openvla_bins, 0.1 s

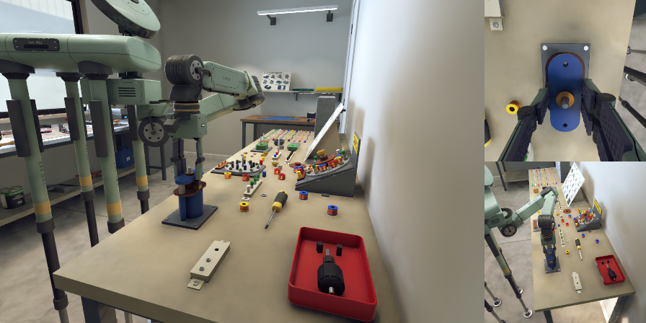R -136 25 681, -1 96 26, -95 -9 30, 40. Base. Camera 331, 1 -96 -26

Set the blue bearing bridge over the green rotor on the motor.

128 128 128 128 128 128 119 128 128 128
